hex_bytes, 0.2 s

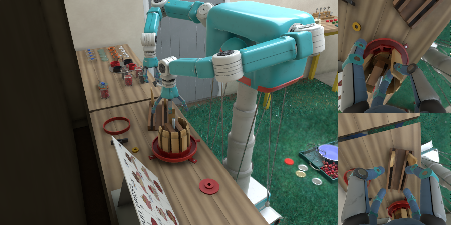R -114 645 1373, 1 100 -1, 80 -1 -60, 60, tips 0 -36 123, 37 0 123, 0 37 123, -37 0 123. L -19 664 1071, -1 100 -1, -4 1 100, 2, tips 0 8 123, 75 0 122, 0 -8 123, -75 0 122. Base. Camera 1664, -2 53 85, 100 3 0

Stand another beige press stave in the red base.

8008008008008008008738008008008008008008008008008008008007CC79C88280D7D7802FFF800800800800800800800800800800800800800800800
